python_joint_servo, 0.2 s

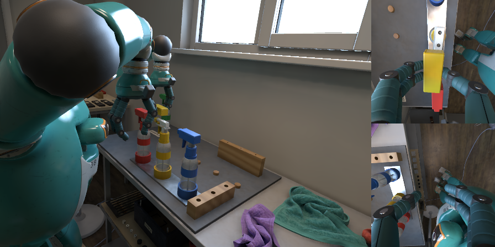R joints 123 75 -70 129 -51 94 54, 278 -157 308, -1 0 -100, -87 -49 1, 42, tips 0 -30 146, 12 29 147, -12 29 146. L joints 113 68 -68 115 -64 99 -78, 369 154 292, 2 2 -100, -89 -45 -2, 25, tips 0 21 145, 12 -21 146, -12 -21 146. Torso joints 474. Base. Camera 292 -700 510, 20 93 -31, 98 -19 8
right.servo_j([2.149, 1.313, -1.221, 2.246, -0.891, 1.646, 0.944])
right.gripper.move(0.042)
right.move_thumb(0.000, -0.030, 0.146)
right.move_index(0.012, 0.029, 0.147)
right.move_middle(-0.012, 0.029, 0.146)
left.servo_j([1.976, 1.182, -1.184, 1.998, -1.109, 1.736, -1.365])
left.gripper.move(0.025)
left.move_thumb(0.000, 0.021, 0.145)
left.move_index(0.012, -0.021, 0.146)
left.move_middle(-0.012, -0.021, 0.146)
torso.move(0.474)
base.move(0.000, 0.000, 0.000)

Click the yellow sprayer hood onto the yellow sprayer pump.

right.servo_j([2.145, 1.319, -1.222, 2.255, -0.895, 1.647, 0.942])
left.servo_j([1.969, 1.181, -1.178, 2.013, -1.108, 1.729, -1.374])
left.gripper.move(0.010)
left.move_thumb(0.000, -0.013, 0.126)
left.move_index(0.012, 0.006, 0.135)
left.move_middle(-0.012, 0.006, 0.135)
